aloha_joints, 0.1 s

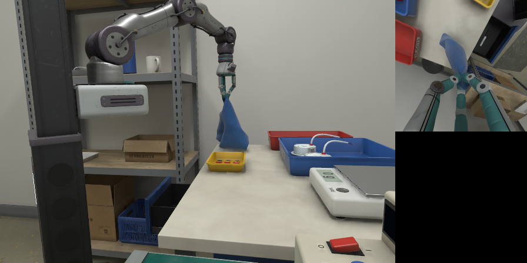R joints -9 55 57 69 -120, 536 76 980, -1 0 -100, -63 78 0, 0, tips 0 -6 124, 6 3 125, -6 4 127. Torso joints 666. Camera -153 -757 987, 54 83 -14, 83 -55 -3
[-0.155, 0.958, 0.992, 1.198, -2.099, 0.00, 0.000, -0.006, 0.124, 0.006, 0.003, 0.125, -0.006, 0.004, 0.127, 0.666]

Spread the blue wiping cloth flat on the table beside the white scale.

[-0.116, 0.863, 0.967, 1.318, -2.049, 0.48, 0.000, 0.028, 0.097, -0.031, -0.018, 0.081, 0.036, -0.020, 0.079, 0.666]
